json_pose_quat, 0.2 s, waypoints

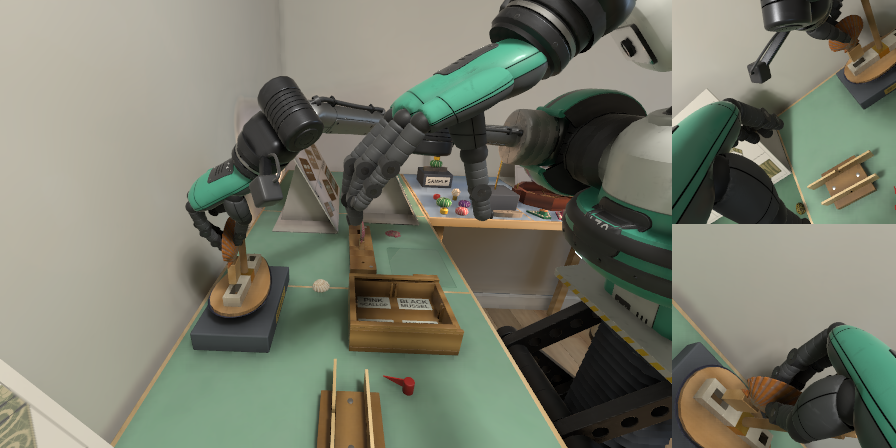R 680 2 185, 3 -38 -92, 100 8 0, 4, tips 15 35 125, 24 54 126, 6 54 125, -10 42 57, -21 41 52. L 439 150 303, 0 0 -100, -100 0 0, 96, tips 15 12 123, 21 -106 124, 4 -106 125, -13 -107 122, -28 -104 102. Camera 511 427 406, 2 -91 -41, -100 -3 3
{"right": {"position": [0.680, 0.002, 0.185], "rotation": [0.143, 0.665, 0.721, -0.133], "gripper": 0.004, "thumb": [0.015, 0.035, 0.125], "index": [0.024, 0.054, 0.126], "middle": [0.006, 0.054, 0.125], "ring": [-0.010, 0.042, 0.057], "little": [-0.021, 0.041, 0.052]}, "left": {"position": [0.439, 0.150, 0.303], "rotation": [0.000, 0.707, -0.707, 0.000], "gripper": 0.096, "thumb": [0.015, 0.012, 0.123], "index": [0.021, -0.106, 0.124], "middle": [0.004, -0.106, 0.125], "ring": [-0.013, -0.107, 0.122], "little": [-0.028, -0.104, 0.102]}}

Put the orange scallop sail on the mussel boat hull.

{"right": {"position": [0.681, 0.002, 0.180], "rotation": [0.133, 0.671, 0.717, -0.132], "gripper": 0.000, "thumb": [0.016, 0.043, 0.122], "index": [0.023, 0.049, 0.124], "middle": [0.005, 0.049, 0.123]}}
